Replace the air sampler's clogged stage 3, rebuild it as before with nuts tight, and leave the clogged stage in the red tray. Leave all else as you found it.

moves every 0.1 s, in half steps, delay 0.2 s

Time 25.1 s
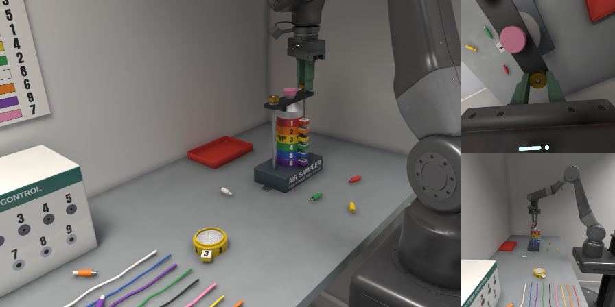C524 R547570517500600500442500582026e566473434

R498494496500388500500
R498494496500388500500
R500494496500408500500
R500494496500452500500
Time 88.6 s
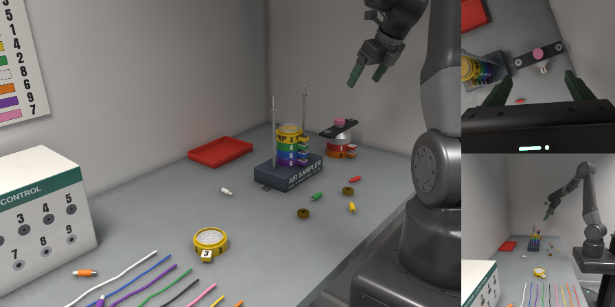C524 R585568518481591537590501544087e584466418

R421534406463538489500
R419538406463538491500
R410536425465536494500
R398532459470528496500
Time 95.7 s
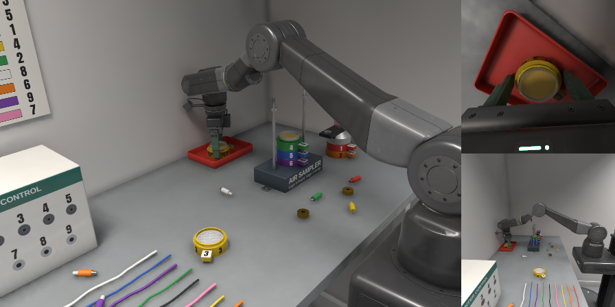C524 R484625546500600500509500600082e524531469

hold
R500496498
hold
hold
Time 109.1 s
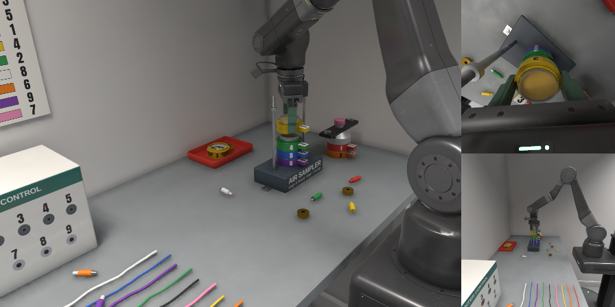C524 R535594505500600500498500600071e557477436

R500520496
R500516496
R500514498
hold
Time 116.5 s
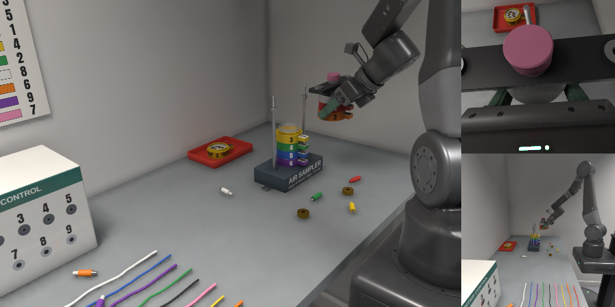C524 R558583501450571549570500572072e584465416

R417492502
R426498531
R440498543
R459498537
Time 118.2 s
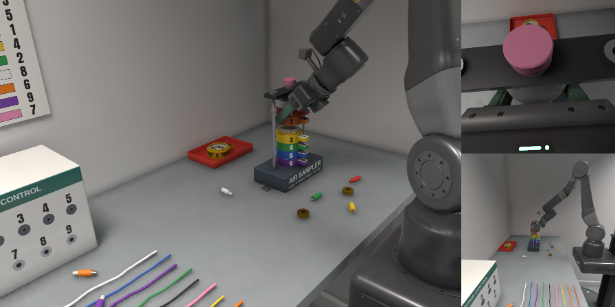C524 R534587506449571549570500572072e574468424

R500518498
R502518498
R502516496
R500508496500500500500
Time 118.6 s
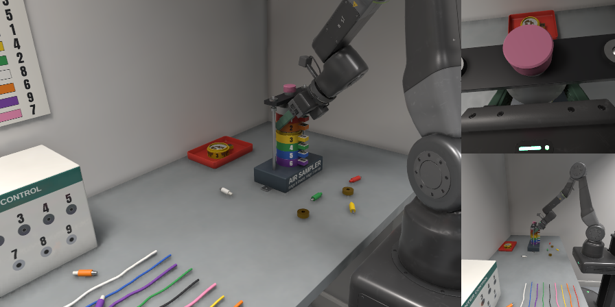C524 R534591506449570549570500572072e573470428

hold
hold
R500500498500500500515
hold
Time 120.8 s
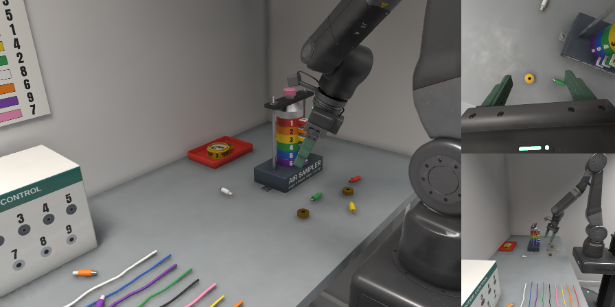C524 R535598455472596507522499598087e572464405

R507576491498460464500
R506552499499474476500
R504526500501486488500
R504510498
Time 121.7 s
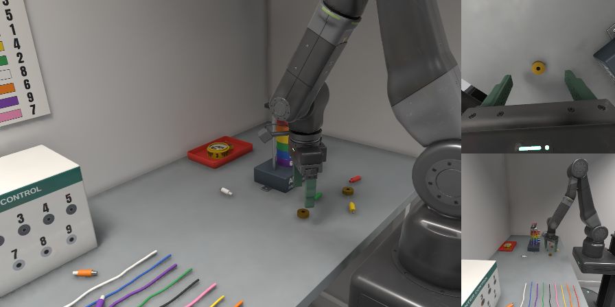C524 R536615451500600500489500599087e551471418

R502498500
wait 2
R500500500
hold
R502502500500500500460
R502512498500500500460
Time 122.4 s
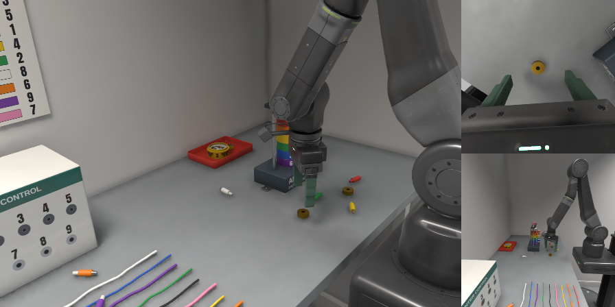C524 R536615451499600500490500599087e551471418

R502526498500500500460
R500546500
R502558500500500500461
R502550500
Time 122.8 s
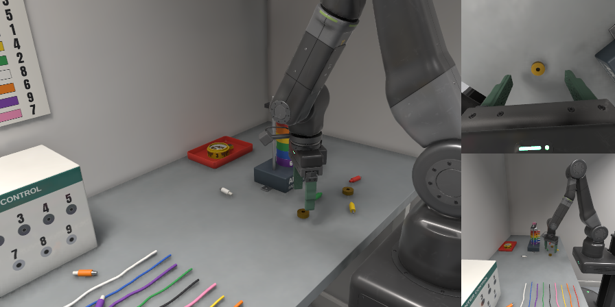C524 R536619451500600500490500599072e546475422

R502532498
R502514498500500500500
R500504498
hold
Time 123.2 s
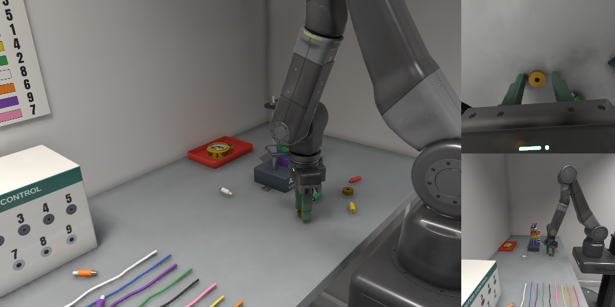C524 R537629451500600500490500599044e539481428

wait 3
R502498498500500500460
R502498498500500500460
R502500500500500500460
hold
hold
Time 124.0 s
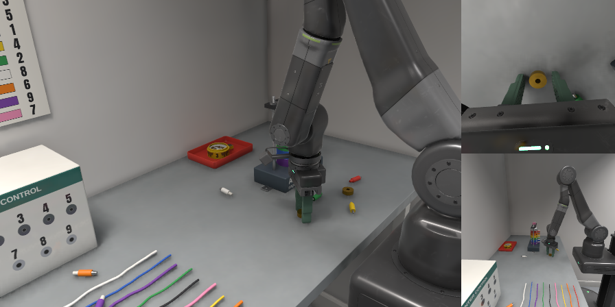C524 R537629451500600500490500599044e539481428

R500498498500500500473
hold
hold
R500490500
R500472500
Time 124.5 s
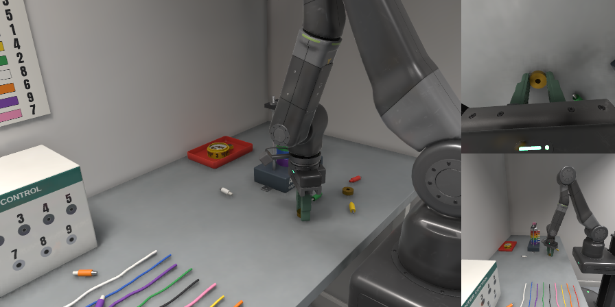C524 R537629451500600500490500599026e539481428

R502444498500488500500
R502414498500466500500
R502392498500450500500
R500382500500442500500
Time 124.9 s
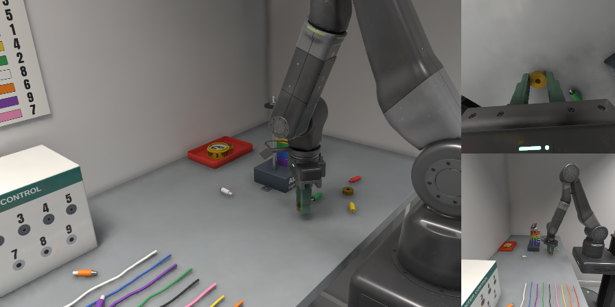C524 R537620451500600500483500599026e549473420

R500378500500438500500
R500378500500438500500
R502378498500438500500
R500378500500436500500
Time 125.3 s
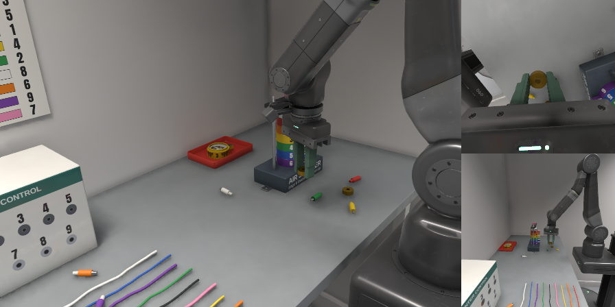C524 R537595451500600500442500582026e571463401

R496384514500432500500
R487392537498426498500
R478414566498422498500
R469448593500424500500
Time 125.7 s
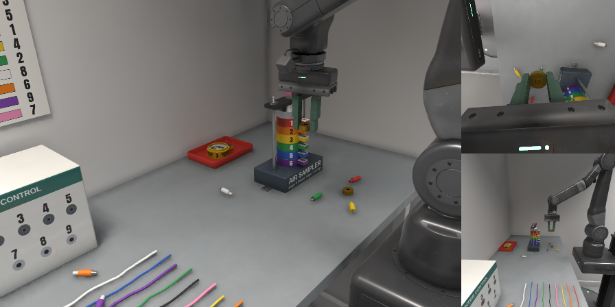C524 R536569453499600500410499544026e584462390

R464478611500428500500
R462494616500432500500
R464500611502440500500
R470504595502448500500
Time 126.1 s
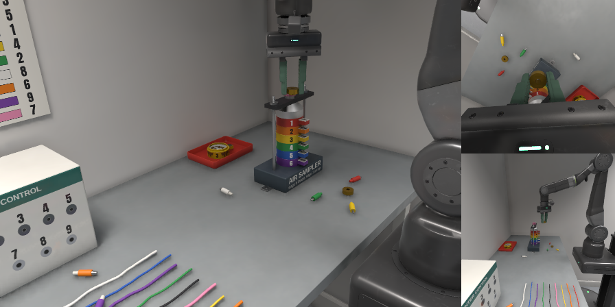C524 R530559473500600499400500490026e572463404

R480512568502462500500
R487524537502480500500
R497524512502492502500
R500512500
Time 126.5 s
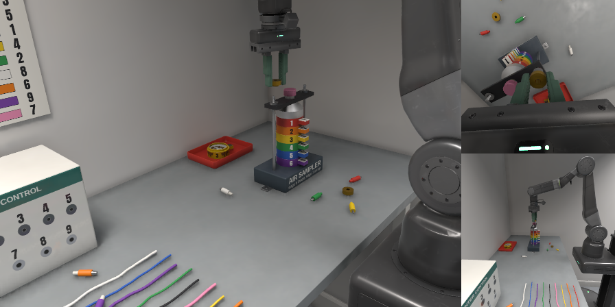C524 R524561492501600500409500458026e563468417

R500502498500500500500
hold
hold
hold
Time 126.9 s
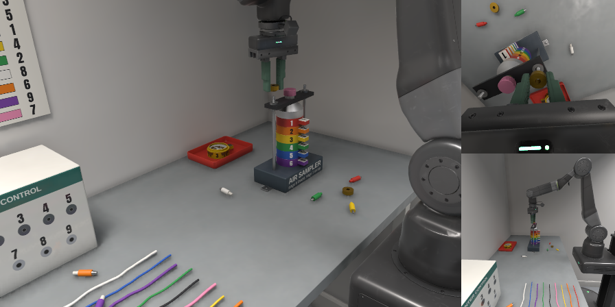C524 R524563493500600500410500456026e563468417

R502498496
hold
R502498496
hold
hold
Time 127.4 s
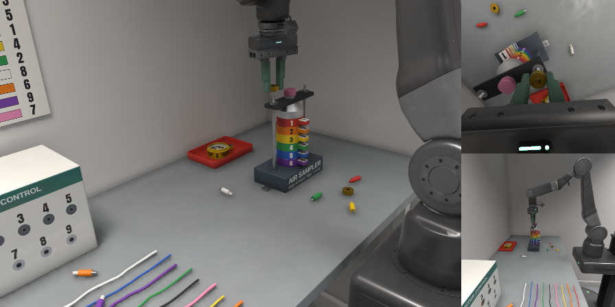C524 R524563492500600500410500456026e563468417

hold
R500508498
R500518498
R500520498
R500516498
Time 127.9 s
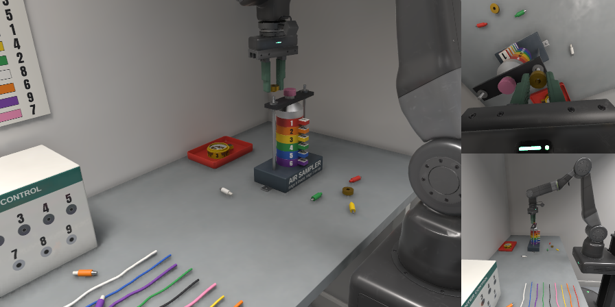C524 R524565492500600500410500456026e562468418

R500514498
R500514498
R500508498
hold
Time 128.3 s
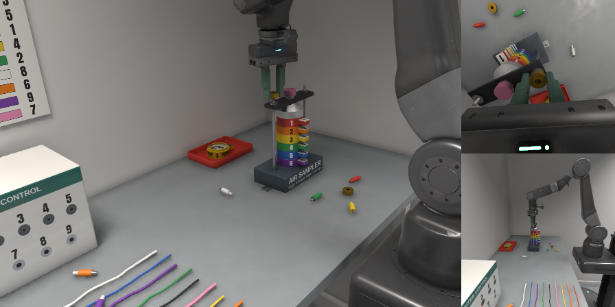C524 R524569492500600500410500456026e561469419

hold
R500502498500546502500
R500502498500592502500
R500502498500610500500
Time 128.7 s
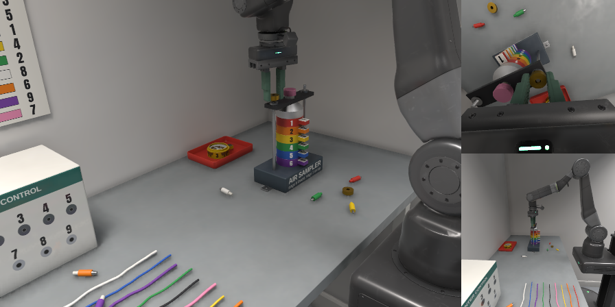C524 R524569492501600500408501460026e561469419

R500502498500612500500
R500502498502614500500
R500502498502614500500
R500502498500612500500
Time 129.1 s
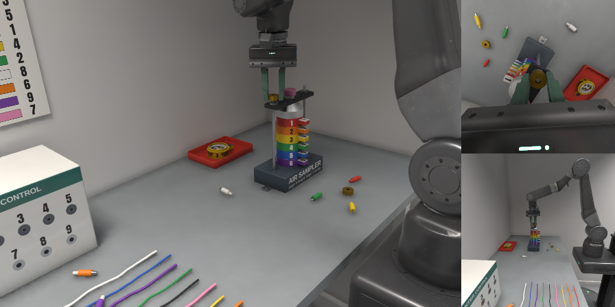C524 R524569492500600500408500538026e561469419

R498502498500612500500
R498502500500614500500
R498502500500614500500
R498502500502614500500
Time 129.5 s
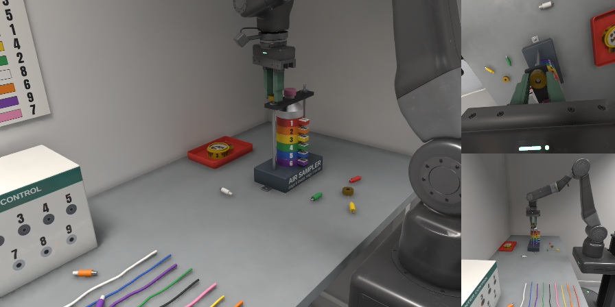C524 R524569492500600500466500594026e561469419

R498502500502614500500
R498502500500612500500
R498502500500612500500
R500502500502614500500
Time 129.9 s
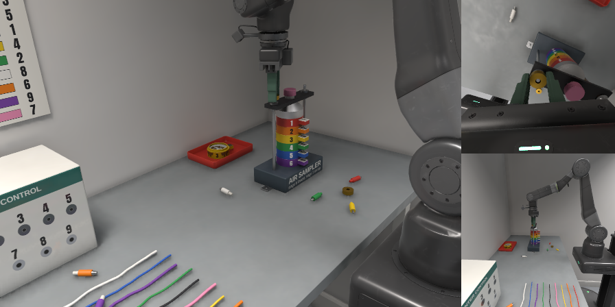C524 R524569492500600500547500588026e561469419

R500502500502614500500
R500502500500612500500
R500502500500612500500
R500502500500614500500
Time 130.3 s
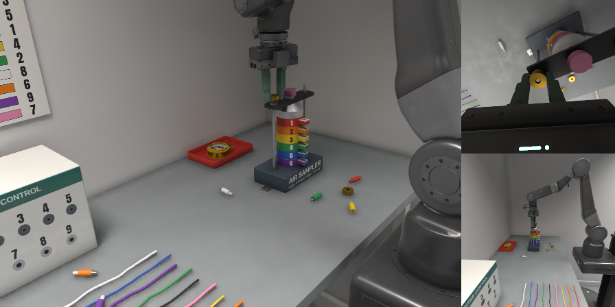C524 R524570492500600500597500524026e562469419

R500502500500614500500
R500502500500614500500
R500502500500612500500
R500502500500612500500
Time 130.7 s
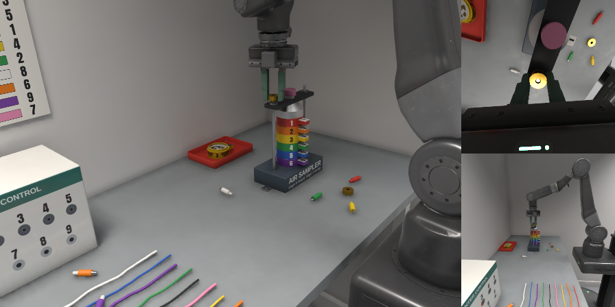C524 R524570492500600500583500444026e562469419

R500502500500614500500
R500502500500614500500
R500502500500614500500
R500502500500614500500
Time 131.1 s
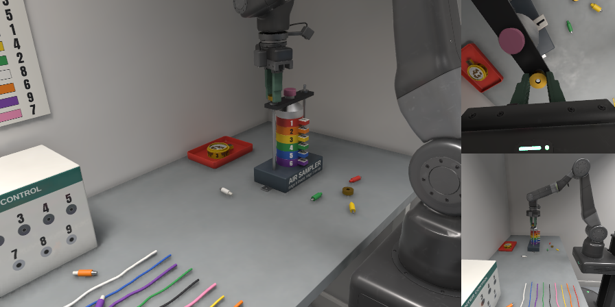C524 R524570492500600500515500401026e561469419

R500502500500606500500
R500502500500566500500
R500500498500524500500
hold
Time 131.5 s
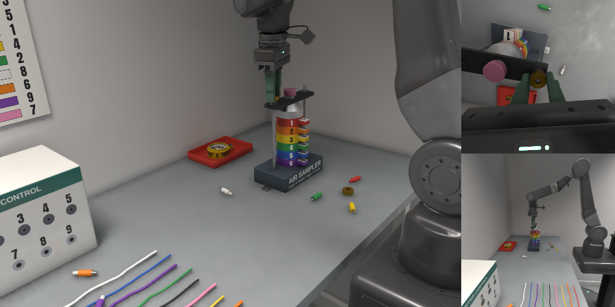C524 R524570492500600500441500419026e561469419

hold
R500502498500502500512
hold
hold
hold
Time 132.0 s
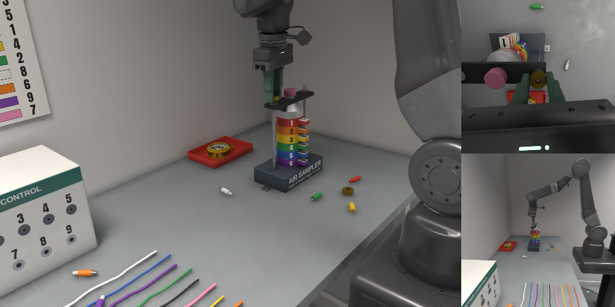C524 R524570492500600500437500422026e561469419

R502498500500492500500
R502496498500452500500
R502496498500412500500
R500496498500392500500
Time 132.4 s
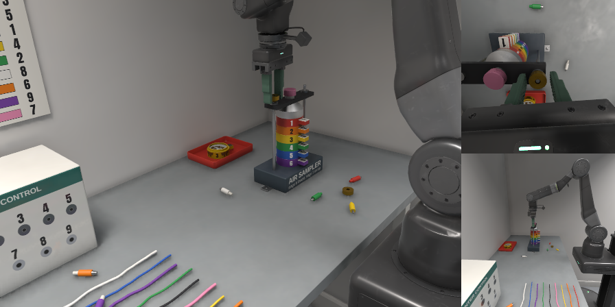C524 R524570492500600500443500418038e561469419

R500498498500388500500
R500498498500388500500
R502498498500388500500
R502498498500388500500
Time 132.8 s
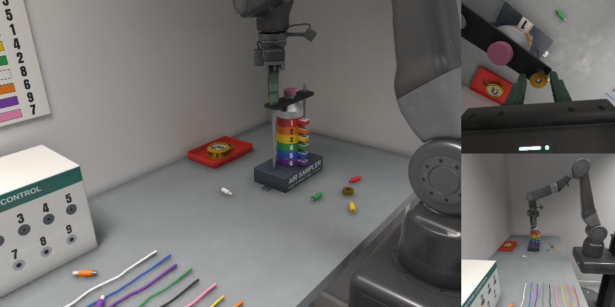C524 R524570492500600500508500400038e561469419

R502500498500388500500
R500500498500390500500
R500498498500390500500
R500498498500388500500
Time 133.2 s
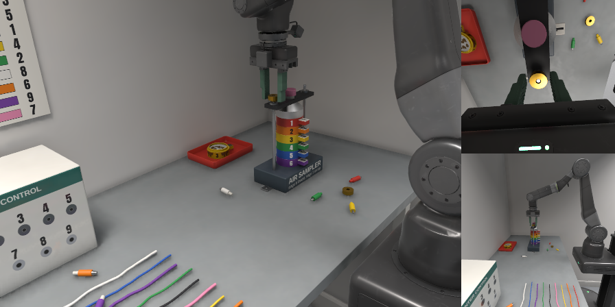C524 R524570492500600500585500448038e562469419

R502498498500388500500
R502500498500388500500
R500500498500388500500
R500498498500388500500
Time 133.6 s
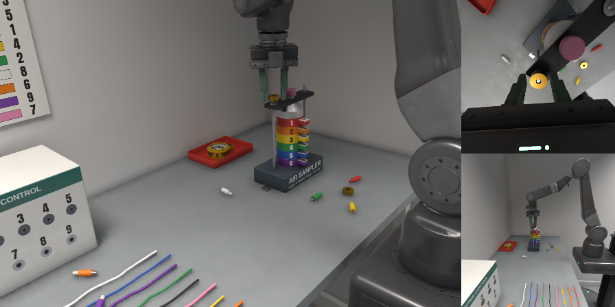C524 R524570492500600500596500527038e562469419

R500498498500388500500
R502498498500388500500
R502500498500388500500
R500498498500388500500
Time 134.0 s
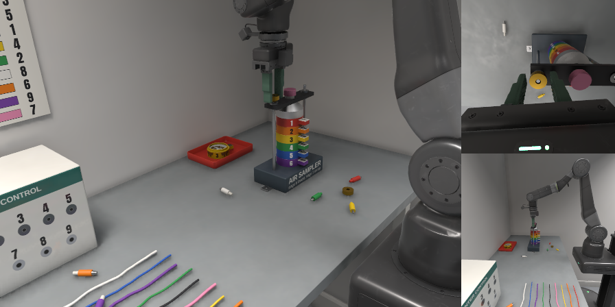C524 R524570492500600500544500590038e562469419

R500498498500388500500
R500498498500388500500
R502500498500388500500
R502500498500388500500
